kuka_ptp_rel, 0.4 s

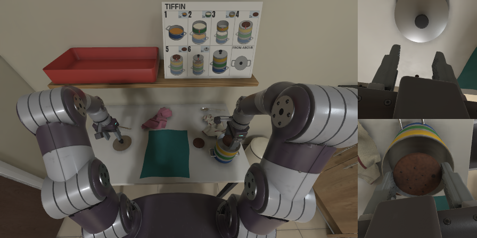R joints 10 12 1 123 -1 44 79, 372 -246 157, 0 -1 -100, -100 -3 0, 68. L joints 23 17 22 95 0 46 -23, 419 343 115, -1 -1 -100, 0 -100 1, 50. Torso joints 576. Base. Head 0 48. Camera 21 0 701, 67 0 -74, 0 -100 0

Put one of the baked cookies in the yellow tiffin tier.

R: PTP_REL {A1 -0.07, A2 1.63, A3 1.97, A4 0.89, A5 -0.06, A6 -4.48, A7 0.15}
R: GRIP(66.9)
